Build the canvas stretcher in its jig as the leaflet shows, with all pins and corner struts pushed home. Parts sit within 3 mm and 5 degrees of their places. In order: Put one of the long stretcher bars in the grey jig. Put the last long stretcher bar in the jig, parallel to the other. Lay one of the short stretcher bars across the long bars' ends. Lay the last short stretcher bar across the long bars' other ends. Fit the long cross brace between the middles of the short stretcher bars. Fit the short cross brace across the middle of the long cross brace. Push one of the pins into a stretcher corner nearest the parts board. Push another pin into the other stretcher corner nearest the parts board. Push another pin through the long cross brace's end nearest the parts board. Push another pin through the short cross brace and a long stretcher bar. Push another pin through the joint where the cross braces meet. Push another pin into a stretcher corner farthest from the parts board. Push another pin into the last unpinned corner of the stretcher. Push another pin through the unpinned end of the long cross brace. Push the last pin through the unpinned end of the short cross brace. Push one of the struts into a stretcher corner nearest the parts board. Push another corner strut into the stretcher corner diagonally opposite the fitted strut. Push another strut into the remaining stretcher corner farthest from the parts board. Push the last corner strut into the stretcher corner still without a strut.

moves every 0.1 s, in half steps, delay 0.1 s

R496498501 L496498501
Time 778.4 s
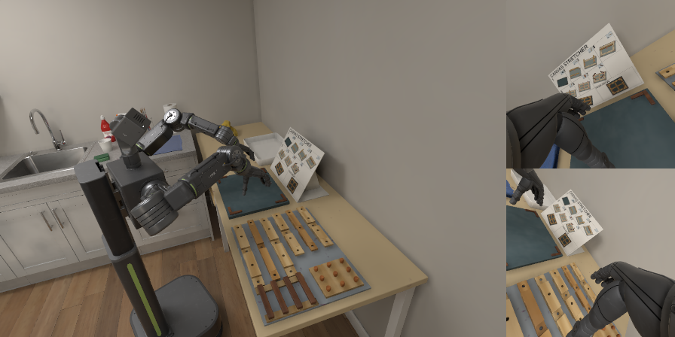C529 R490637465500600500579500561081t513490603i518589604m503590605r489590602l476588586e425604393 L477655555500600500421500439081t513510603i518411604m503410605r489410602l476412586e392599577

R496496501 L498496501
R498488501e502490501 L498488501e502492499
R498476499e502478501 L498476499e502480499
R498462499e502464501 L496462499e502464499
R496450499e502454501 L496450499e502454499
R496438501e502446501 L496440501e501446498
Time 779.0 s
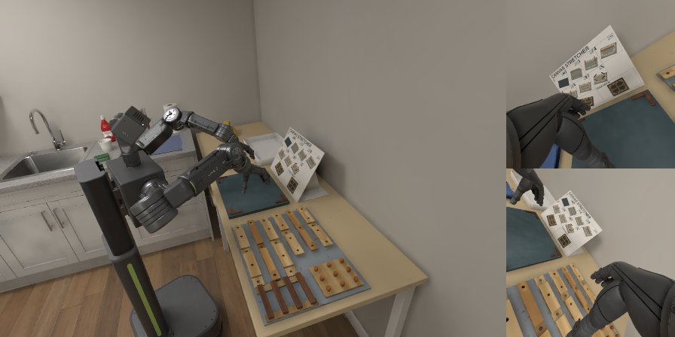C529 R490634465500600500579500561081t513490603i518589604m503590605r489590602l476588586e425601393 L478652555500600500421500439081t513510603i518411604m503410605r489410602l476412586e392596577

R496432501e504444501 L496432501e501442498
R498434501e504442501 L496434501e501442498
R498436501e504444501 L498436501e501444498
R498442501e502444501 L498442501e502446499
R496442501e502444501 L498444501e502446499
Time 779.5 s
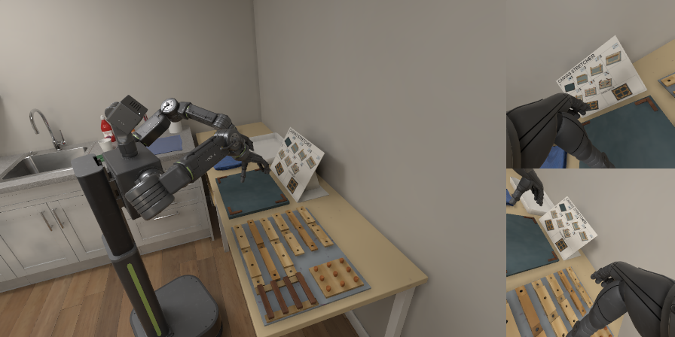C529 R490621465500600500579500561081t513490603i518589604m503590605r489590602l476588586e426590393 L477639555500600500421500439081t513510603i518411604m503410605r489410602l476412586e392585577

R496442501e502444501 L496442501e502446499
R496444499e502446501 L496444501e502446499
R496442499e502446501 L496442499e502446499
R496444499e502446501 L496446499e502446499
R496442501e502444501 L496444499e502446499
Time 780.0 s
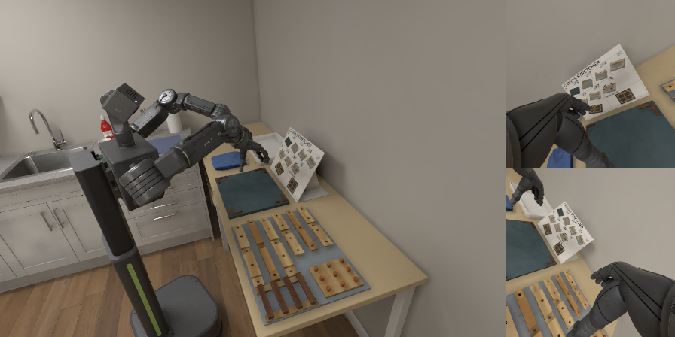C529 R490610465500600500579500561081t513490603i518589604m503590605r489590602l476588586e426579393 L477628555500600500421500439081t513510603i518411604m503410605r489410602l476412586e392573577

R496444501e502444501 L496444501e502446499
R498442501e502444501 L498442501e502446499
R498442501e502444501 L498442501e502446499
R498444501e502446501 L498444501e502446499
R496444501e502446501 L496444501e502446499
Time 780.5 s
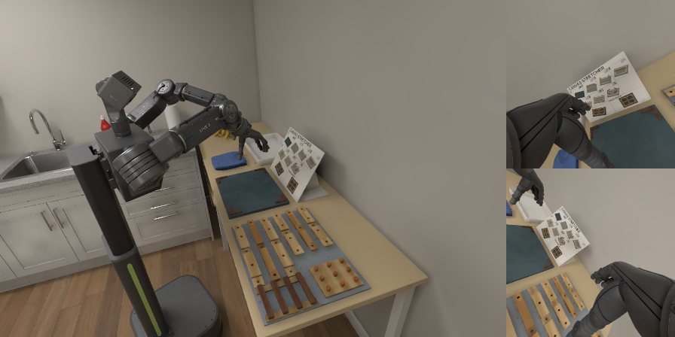C529 R490598465500600500579500561081t513490603i518589604m503590605r489590602l476588586e426567393 L477617555500600500421500439081t513510603i518411604m503410605r489410602l476412586e392562577

R496444501e502446501 L496444501e502446499
R496444501e502446501 L496444501e502446499
R496444501e502446501 L496444501e502448499
R496448501e502448501 L496448501e502450499
R496454499e502450499 L496454499e504452499
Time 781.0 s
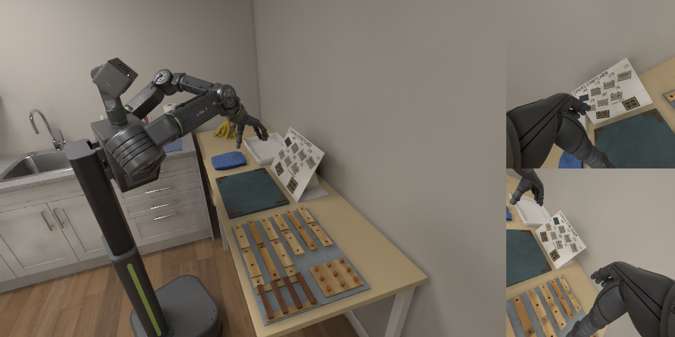C529 R490587465500600500579500561081t513490603i518589604m503590605r489590602l476588586e426556393 L477606555500600500421500439081t513510603i518411604m503410605r489410602l476412586e392551577

R496466499e501458498 L496466499e504460499
hold
hold
L498496501
hold
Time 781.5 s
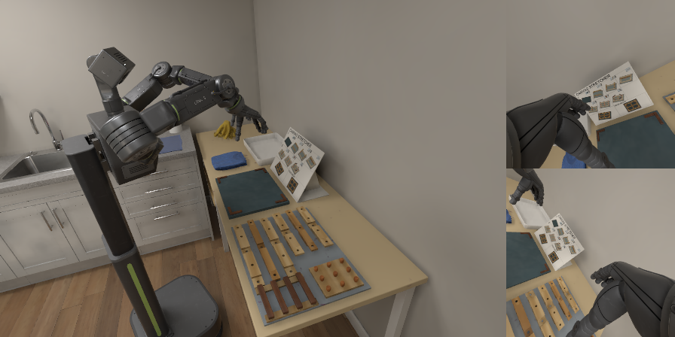C529 R490582465500600500579500561081t513490603i518589604m503590605r489590602l476588586e425549393 L477600555500600500421500439081t513510603i518411604m503410605r489410602l476412586e392544577

hold
R496496501
hold
B500500503
B502501514
B505502531
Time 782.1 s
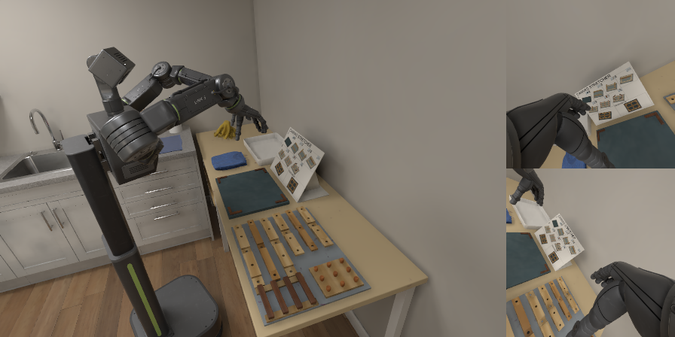C529 R490581466500600500579500562081t513490603i518589604m503590605r489590602l476588586e426549393 L477599555500600500421500438081t513510603i518411604m503410605r489410602l476412586e392544577

B507502547
B508503560
B510504568
B510504571
B510504569
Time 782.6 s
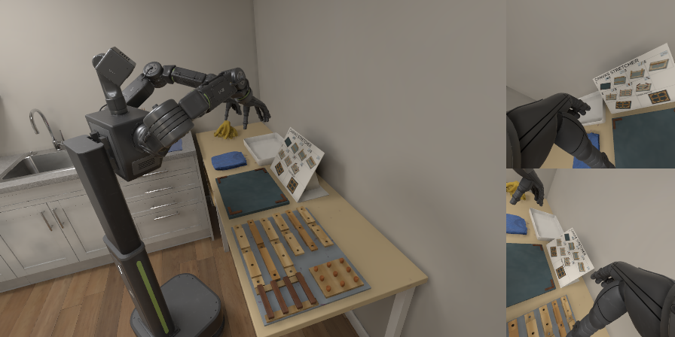C529 R495581497500600500565500576081t513490603i518589604m503590605r489590602l476588586e443549410 L464600582500600500435500424081t513510603i518411604m503410605r489410602l476412586e378544586

B509503562
B507503551
B505502536
B503501519
hold
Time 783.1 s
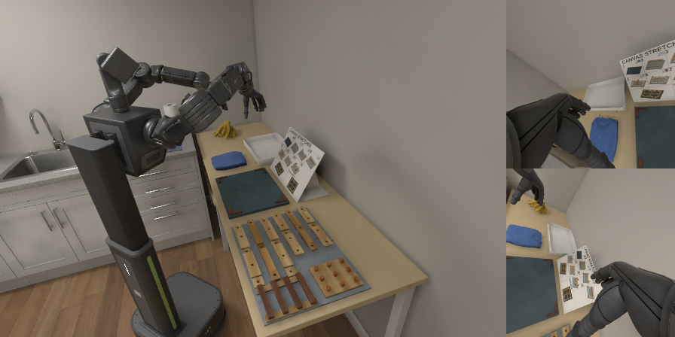C529 R492581526500600500550500586081t513490603i518589604m503590605r489590602l476588586e459549433 L447599604500600500450500414081t513510603i518411604m503410605r489410602l476412586e360544592

hold
hold
hold
hold
hold
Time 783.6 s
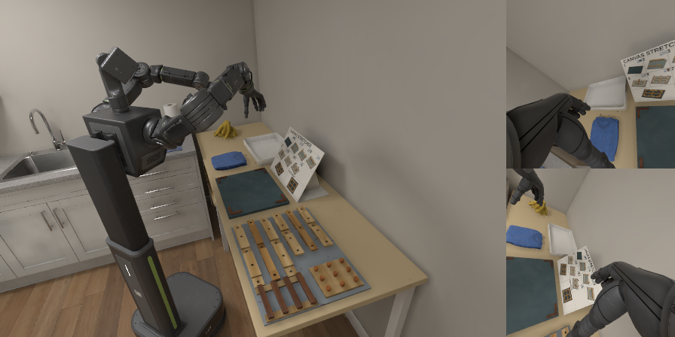C529 R492581525500600500550500587081t513490603i518589604m503590605r489590602l476588586e460549434 L447599604500600500450500413081t513510603i518411604m503410605r489410602l476412586e359544592

hold
hold
L497498497
R496500501
R493504510500496500500
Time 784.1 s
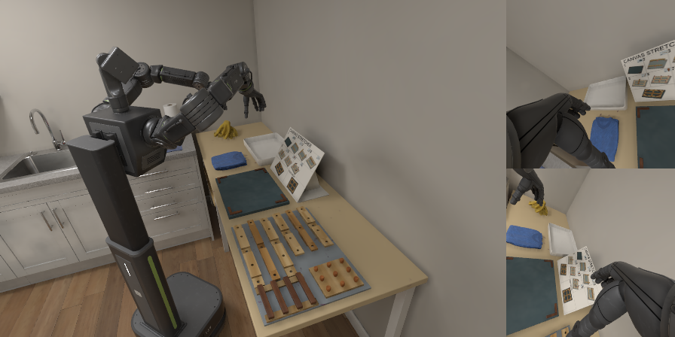C529 R492581526500600500550500587081t513490603i518589604m503590605r489590602l476588586e460549434 L447599604500600500450500413081t513510603i518411604m503410605r489410602l476412586e359544592

R488514526500490500500
R484524541500482500500e542524527
R478538558501474502500e558538538
R472550573503468503500e571556548
R465560583507464506500e577572556
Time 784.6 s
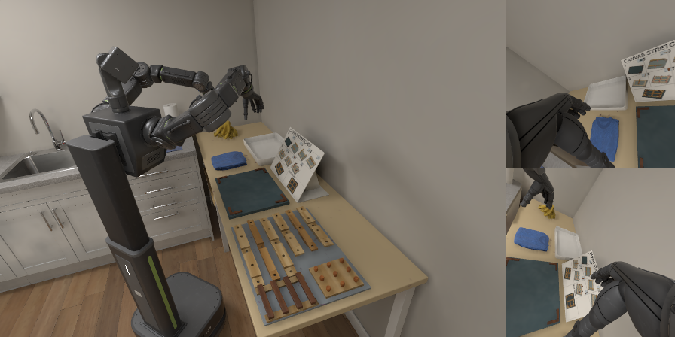C529 R490586533499600500541501591081t513490603i518589604m503590605r489590602l476588586e465551438 L447599604500600500450500413081t513510603i518411604m503410605r489410602l476412586e359544592

R457570587512462508500e578596561
R453578588519462514500e573620562
R452584584524466518500e562646558
R455588572529474521500e545670547
R466592557535484523500e518692530
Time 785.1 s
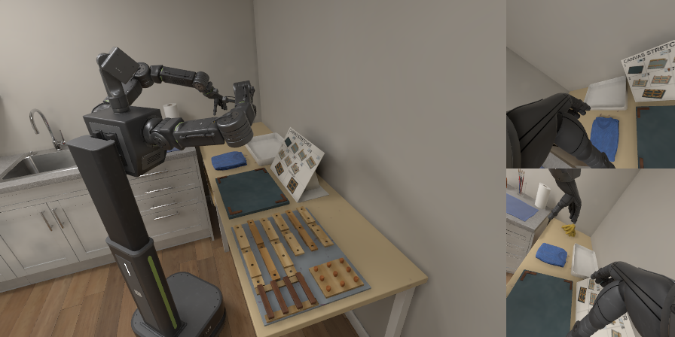C529 R482601551490599508516494598081t513490603i518589604m503590605r489590602l476588586e480570450 L447599604500600500450500413081t513510603i518411604m503410605r489410602l476412586e359544592

R481596534538498526500e485708514
R500604508538512528500e450712493
R522616475533528529500e411704469
R543630440526544526500e376684448
R557646400517558522500e343658430
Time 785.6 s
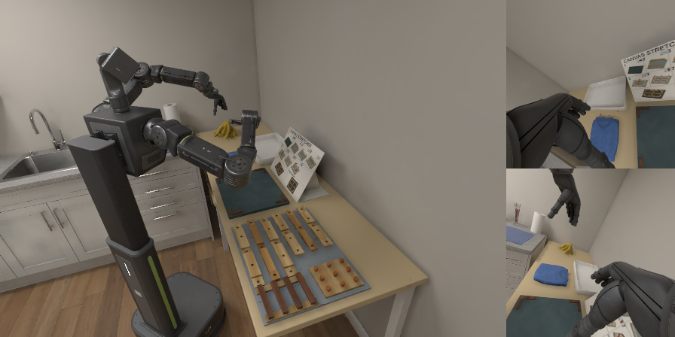C529 R481621556474591533523473593081t513490603i518589604m503590605r489590602l476588586e477610452 L447599604500600500450500413081t513510603i518411604m503410605r489410602l476412586e359544592

R561662359503568518500e320624419
R556674320492574512500e300588413
R540678289479576508500e292552415
R519674261468576503500e290520421
R492658245458572500500e297492433
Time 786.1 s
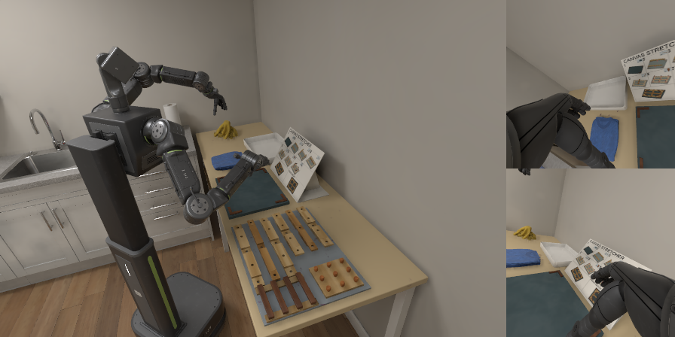C529 R493654525483588544566477571081t513490603i518589604m503590605r489590602l476588586e440636436 L447599604500600500450500413081t513510603i518411604m503410605r489410602l476412586e359544592

R471636239452566498500e308470445
R453606244449558497500e326454461
R442578259449548497500e349446474
R436552287452540498500
R438532323459532498500
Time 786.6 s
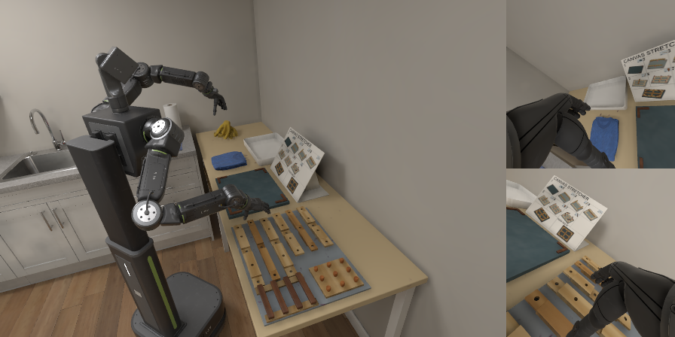C529 R487679473498598519591494541081t513490603i518589604m503590605r489590602l476588586e402630425 L447599604500600500450500413081t513510603i518411604m503410605r489410602l476412586e360544592

R447518363467522499500
R462508409477514499500
R479502450487508500500
hold
hold
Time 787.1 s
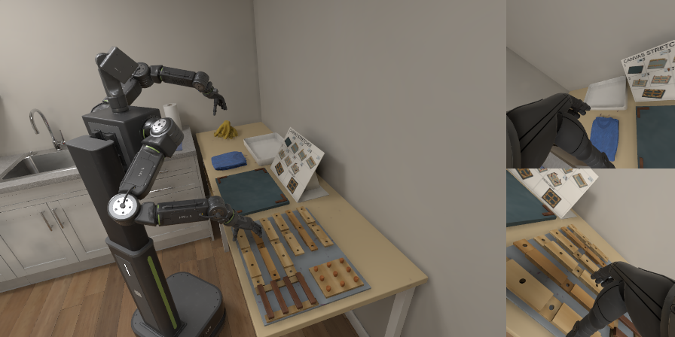C529 R478682450500600501596500530081t513490603i518589604m503590605r489590602l476588586e386622424 L447599604500600500450500413081t513510603i518411604m503410605r489410602l476412586e360544592

hold
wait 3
R496498501
hold
R494498500
hold
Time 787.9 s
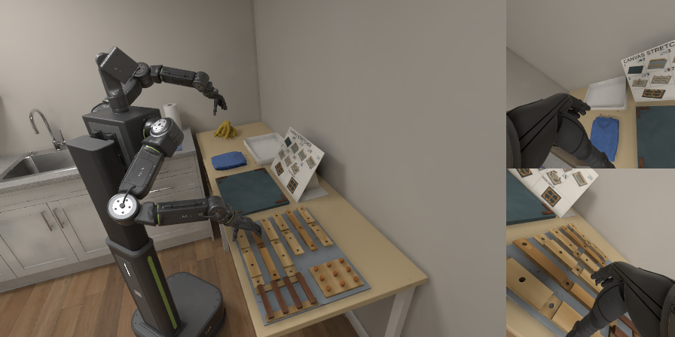C529 R478682450500600500596500529081t513490603i518589604m503590605r489590602l476588586e386622424 L447599604500600500450500413081t513510603i518411604m503410605r489410602l476412586e360544592

hold
hold
R498508499t500501500i500499500m500499500r500499500l500499500
R498520499t500506501i500494501m500493500r500493500l500495503
R498542501t500509501i500489501m500488500r500488500l500492504
R498562501t500508501i500493501m500489500r500489500
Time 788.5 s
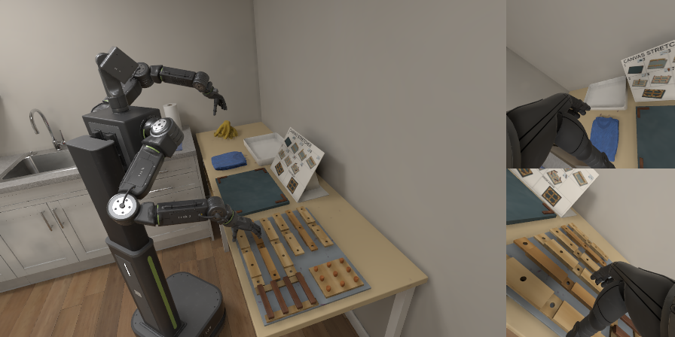C529 R478683450500600500596500529081t513492604i518586605m503587605r490587602l476586587e386623425 L447599604500600500450500413081t513510603i518411604m503410605r489410602l476412586e360544592

R498576501t500506500i500495500m500495500r500495500l500498501
R496580501t500501500i500499500m500501500r500498500l500498501
R496566499t500513501i500493501m500497500l500498501
R496546499t500502500i500499500m500498500l501500500
R496524499t500512500i500495500m500497500l501499501
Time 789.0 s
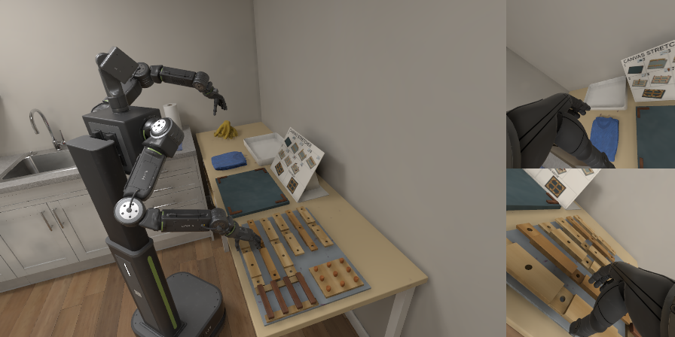C529 R478697450500600501596500529062t513502605i518577606m503578605r490577602l476579590e388628428 L447599604500600500450500413081t513510603i518411604m503410605r489410602l476412586e360544592

R498510499t501525496i500488499m500493499
Rt500496500i500502500m500501500
Rt500487500m500502500
hold
Ri500502499m500501500
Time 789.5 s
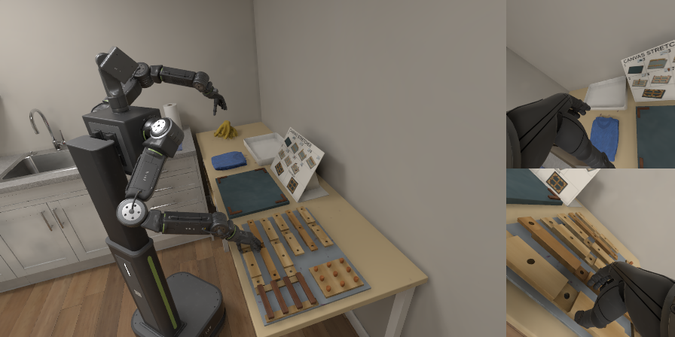C529 R478701450500600500596500529052t513509605i518574606m503575605r490577602l477578591e388630429 L447599604500600500450500413081t513510603i518411604m503410605r489410602l476412586e360544592

hold
R496502501t500502500m500497500r500497500l500494501
R496516499t500508500i500494500m500491500r500492500l500488501
R496534499501500498500t500511500i500489500m500488500r500488500l500486501
R498540499t500510500i500487500m500488500r500488500l500490500
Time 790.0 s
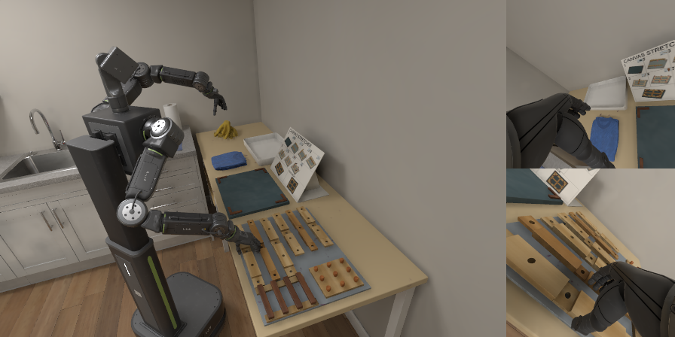C529 R478702450500600500596500529051t513508605i518572605m503570605r490571602l477568592e388630429 L447599604500600500450500413081t513510603i518411604m503410605r489410602l476412586e360544592

R498536499t500510500i500489500m500495500r500490500l500496500
R498524499t500503500i500495500m499500500r500495500l500498500
Rt500503499i500499499m500498499r500499500l500498500
Rt501513497i500495499m500496499r500498499
R496502499t502522495i500490498m501494499r500496499
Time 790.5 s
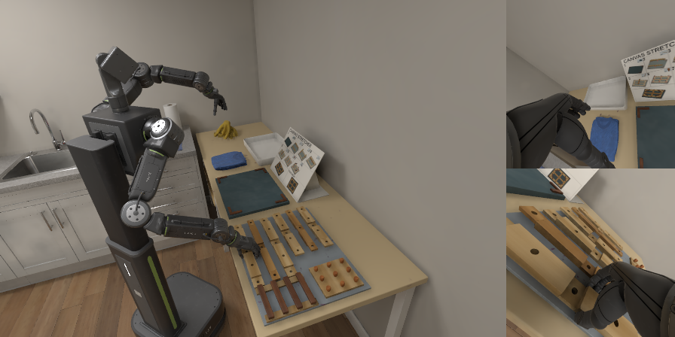C529 R478708450501600500596499529037t513514605i518563605m503563605r489563603l477561592e390632430 L447599604500600500450500413081t513510603i518411604m503410605r489410602l476412586e360544592

Rt502523494i499488498m500493498r500496499
Rt502524494i499487497m500491498l500498500
Rl500497500
hold
Ri500487498l500499500
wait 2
R496492499
R499484498499500502500
R500472500
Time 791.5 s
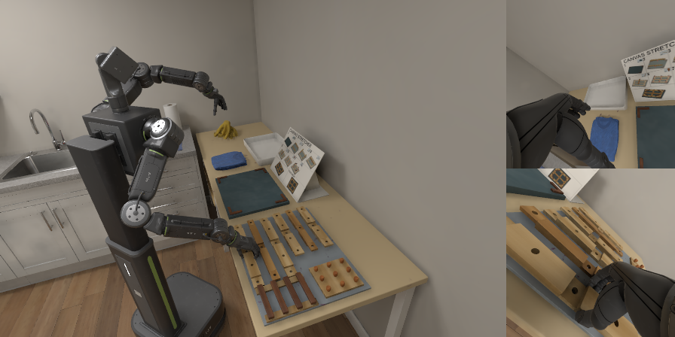C529 R478708450501600500596499529035t513515604i518562605m503562605r489563602l477558592e390632430 L447599604500600500450500413081t513510603i518411604m503410605r489410602l476412586e360544592

R505462506
R516452524
R531448545
R551448574
R563456596
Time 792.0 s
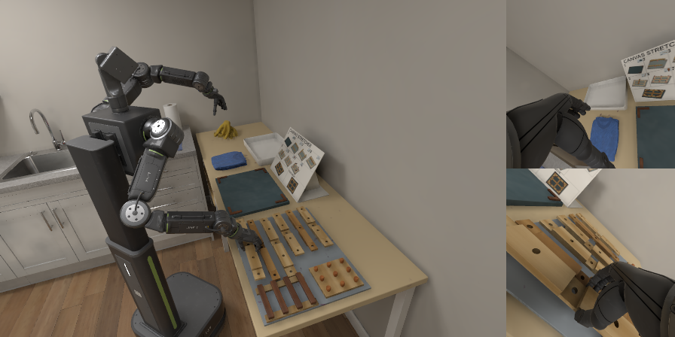C529 R480701453500600500596500529035t514515604i518562605m503562605r489562602l477558592e390632430 L447599604500600500450500413081t513510603i518411604m503410605r489410602l476412586e360544592

R570464615e569562541
R569474625e587550530
R561484633501498498500e593542530
R554490635t500524494e589544543
R540494639e576552567
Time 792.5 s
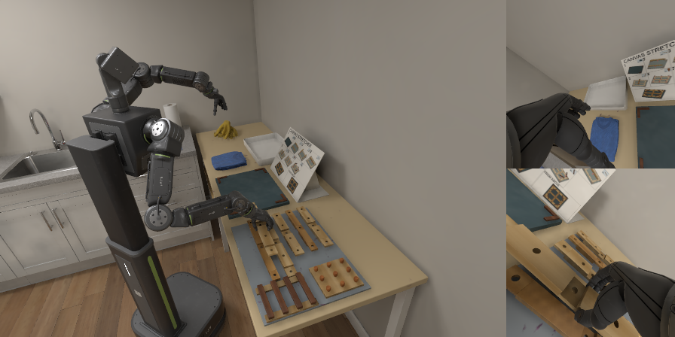C529 R494695475500600500596501529035t514515604i518562605m503562605r489562602l477558592e404642437 L447599604500600500450500413081t513510603i518411604m503410605r489410602l476412586e360544592

R531496643
R515496646
R500496646e550538577
R478496644e537530573
R462494641501498498500e532522562
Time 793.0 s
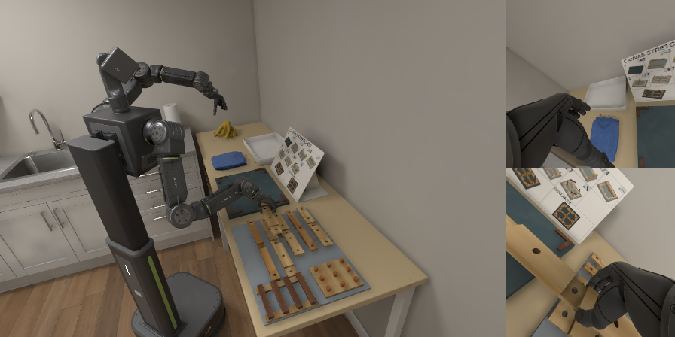C529 R500694507500600500595500530035t513515604i518562605m503562605r489562602l477558592e417652452 L447599604500600500450500413081t513510603i518411604m503410605r489410602l476412586e360544592

R443496635e518520560
R428496629e514516552
R412496620e505514545
R402496611e508510538
R391500601502498501500e490512541
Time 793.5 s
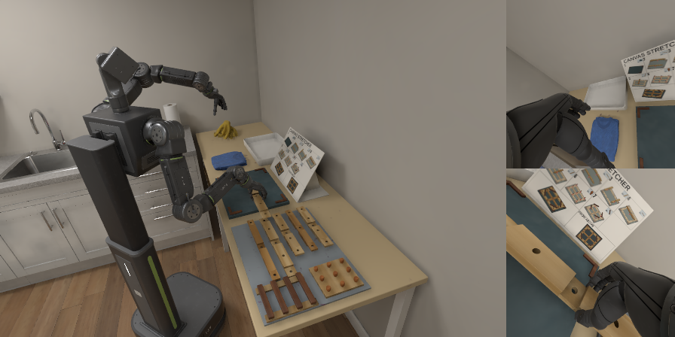C529 R487694533501600499595499530035t513515604i518562605m503562605r489562602l477558592e421656463 L447599604500600500450500413081t513510603i518411604m503410605r489410602l476412586e360544592

R385504593e469514547
R379510585t499524494i500487497r501497499e449514552
R378512579
R386516566
R400516554500498500500
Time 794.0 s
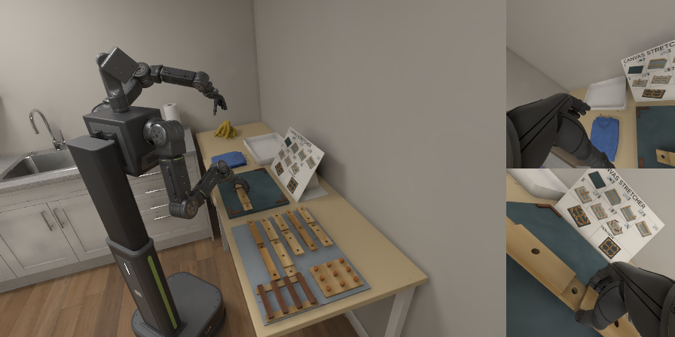C529 R465696551501600500595499531035t513515604i518562605m503562605r490562602l477558592e415659473 L447599604500600500450500413081t513510603i518411604m503410605r489410602l476412586e360544592

R425516536
R449512523
R472508510
hold
hold
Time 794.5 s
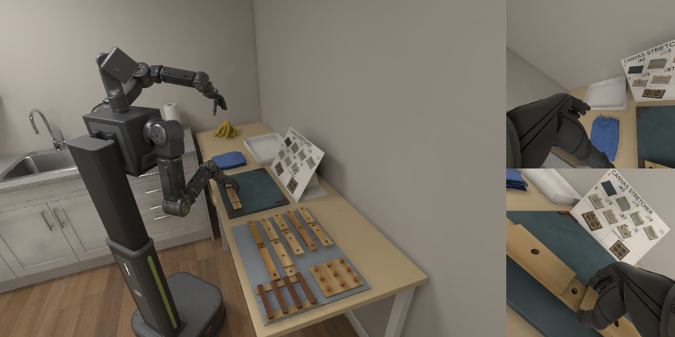C529 R452699558501600500595499532035t513515605i518562605m503562605r490563602l477558592e406659478 L447599604500600500450500413081t513510603i518411604m503410605r489410602l476412586e360544592

R498500499502500501500
R498498499
hold
R497502503
R495510511499502498500
R494516513499504498500
R495520509
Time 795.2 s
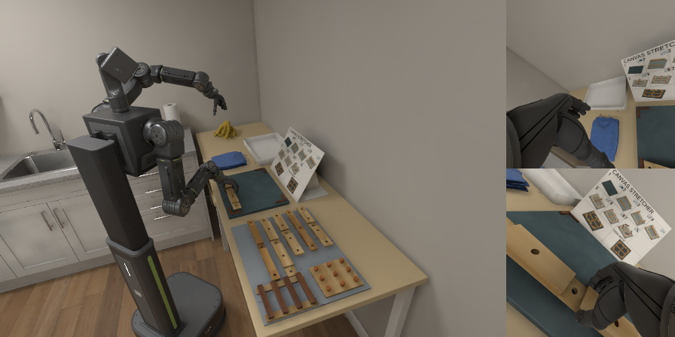C529 R452700559501600500595499531035t513515605i518562605m503562605r490563602l477558592e406659478 L447599604500600500450500413081t513510603i518411604m503410605r489410602l476412586e360544592

R496518505
R498512501
R498506501
R498502501
R498502501502500501500
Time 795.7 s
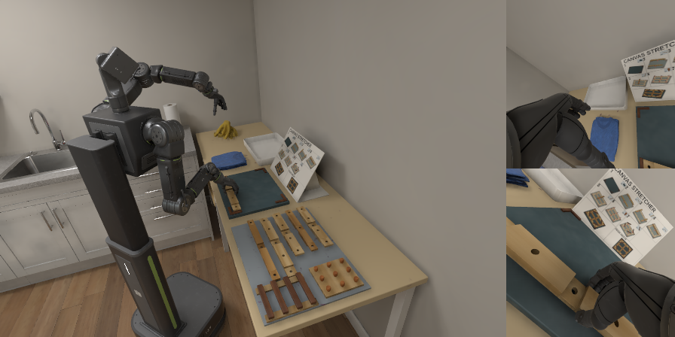C529 R451703560502600499595498530035t513515605i518562605m503562605r490563602l477558592e405659480 L447599604500600500450500413081t513510603i518411604m503410605r489410602l476412586e360544592

R496502499504500501500
R492502498506500502500
R489500495t501524494r500497500
R491502495
R493504496
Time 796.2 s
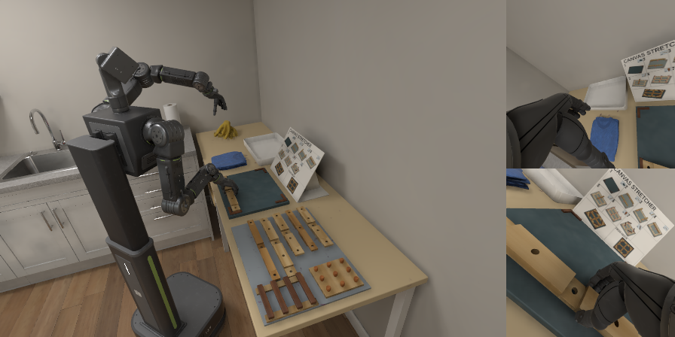C529 R450704560501600502595499530035t513515605i518562605m503562605r490563602l477558592e405659479 L447599604500600500450500413081t513510603i518411604m503410605r489410602l476412586e360544592

R496506499
hold
R498502499
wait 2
R499502498t501512498i500493499m500496499r500498500
Rt500499500i500499500m500499500r500499500
R499502498498500501500i500501500m500501500r500501500l500501500
Rt500499500i500502500m500502500r500502500l500502500
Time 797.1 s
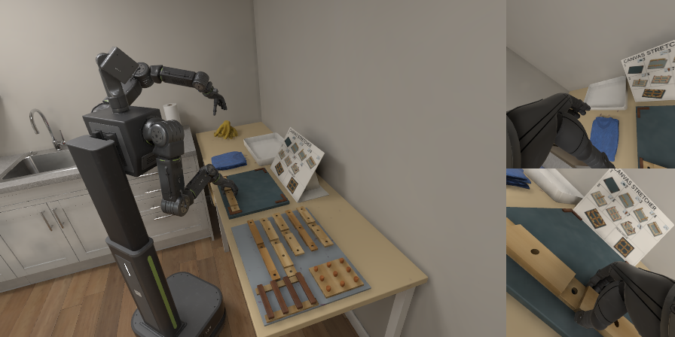C529 R450705560501600502595498530037t513513605i518563606m503563605r490563602l477558592e404659479 L447599604500600500450500413081t513510603i518411604m503410605r489410602l476412586e360544592

R499500498t500499500i500502500m500502500r500503500l500504500
R499496498t500498500i500503500m500503500r500503500l500504500
R499488498t500493500i500508500m500508500r500508500l498515500
R499478498t500490500i500511500m500511500r500511500l499518499
R500468494l500512499
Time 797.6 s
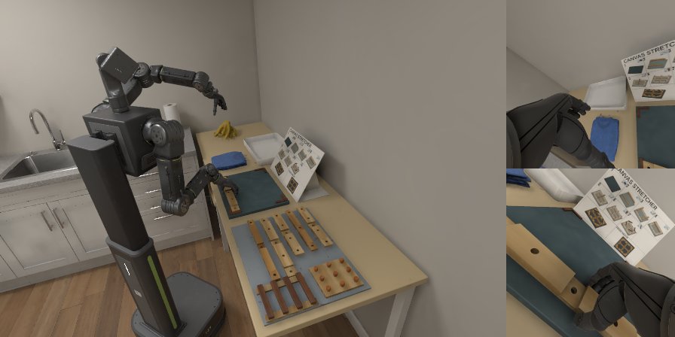C529 R450704560500600501595499530049t513508605i518570606m503570606r490570603l476570592e404659479 L447599604500600500450500413081t513510603i518411604m503410605r489410602l476412586e360544592

R505458489e507500490
R519450466m501501500
R535446437
R553456407
R565468388
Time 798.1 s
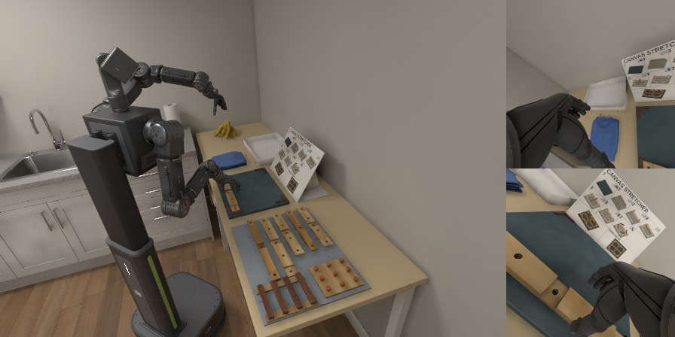C529 R454695554500600501595499530061t513502605i518576606m504576605r490576602l477577591e406659476 L447599604500600500450500413081t513510603i518411604m503410605r489410602l476412586e360544592

R573482376
R576492370t500501500e536468392
R577496368e537460390
R576498370e536452394
R574498370e530444398
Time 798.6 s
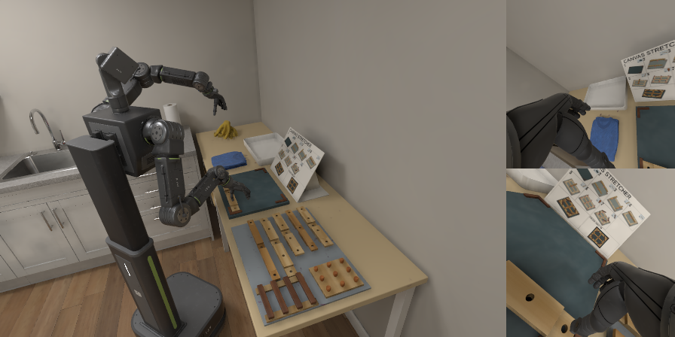C529 R468693529500600501595500530061t513502605i518576606m504576605r490576602l477576591e411654455 L447599604500600500450500413081t513510603i518411604m503410605r489410602l476412586e360544592

R574496370e529438404
R575496368498502499500e527434410
R575498368e527432416
R575498368e527430424
R574500370e527428431
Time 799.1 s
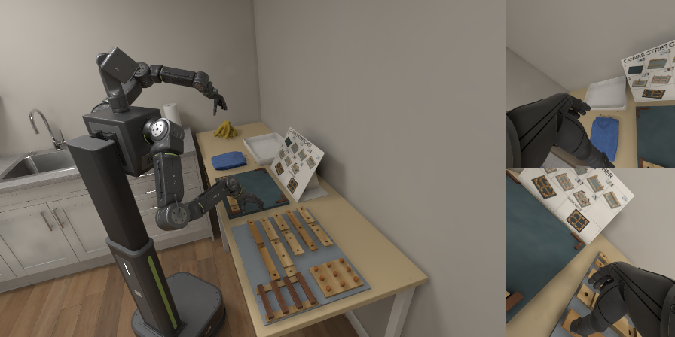C529 R484693502500600501595500530061t513503605i518576606m504576605r490576602l477576591e417641435 L447599604500600500450500413081t513510603i518411604m503410605r489410602l476412586e360544592

R576502370
R574508370
R574516370
R573522374e532450470
R565524386499502498500e528468483
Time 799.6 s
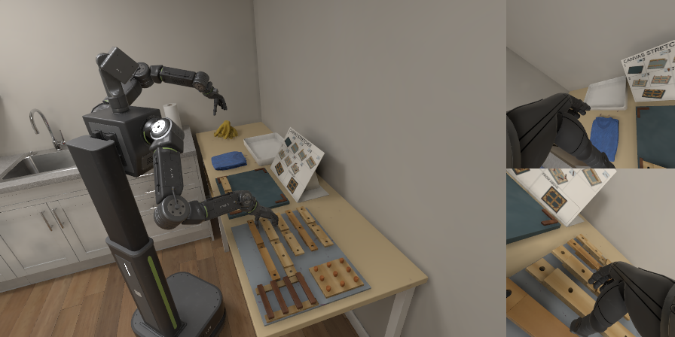C529 R498694479499600501595500530061t513503605i518576606m504576605r490576602l477576591e423627423 L447599604500600500450500413081t513510603i518411604m503410605r489410602l476412586e360544592

R556526402e523484494
R538524428e516498503
R525520451e508506507
R512512474
R503506489
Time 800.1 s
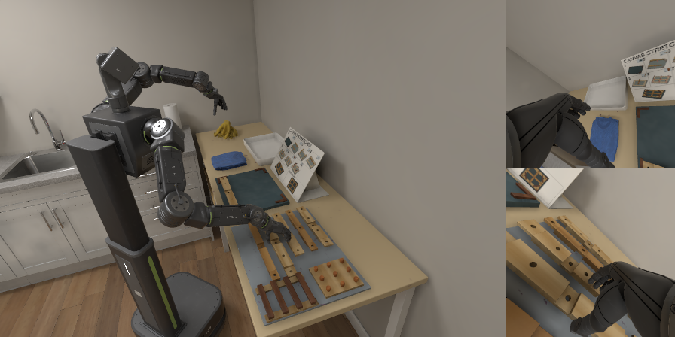C529 R509700460500600500596500529061t513503605i518576606m504576605r490576602l477576591e428623421 L447599604500600500450500413081t513510603i518411604m503410605r489410602l476412586e359544592

hold
hold
hold
R496518501t500502500i500498500m500497500r500498500l500497501
R493534502500502500500t500508500i500493500m500492500r500492500l500492501
R493542502t500512500i500489500m500488500r500489500l500488500
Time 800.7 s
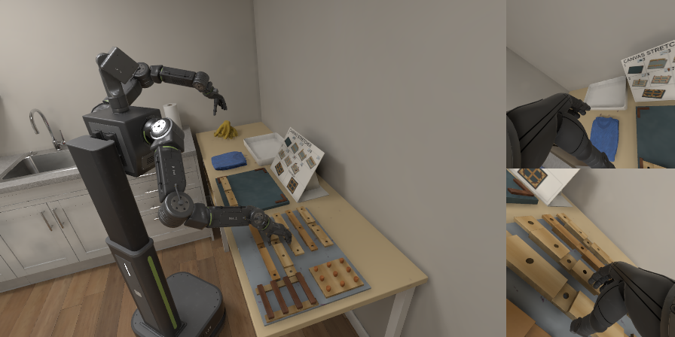C529 R510701459500600500596500529060t513503605i518576606m504575606r490576602l477576591e428624421 L447599604500600500450500413081t513510603i518411604m503410605r489410602l476412586e359544592

R496536501t500511500i500489500m500488500r500488500
R498524501t500511500i500489500m500495500r500490500
Rt500503500i500494500m500500499r500495500
R496506499t500503499i500498499m500498499r500499500l499496500
Rt501513497i499494498m500495499r500497499
